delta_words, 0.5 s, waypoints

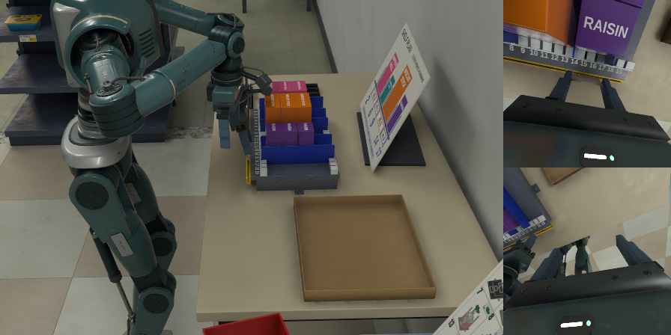R -65 695 1330, 0 100 0, -17 0 -99, 102. L -32 855 1559, 21 98 0, 0 0 -100, 53. Base. Camera 1797, -1 51 86, 100 3 0

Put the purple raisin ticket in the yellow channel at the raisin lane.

R right 0 tipaway 0 L left 1 down 9 near 1 tipaway 0 close 3 B500500500
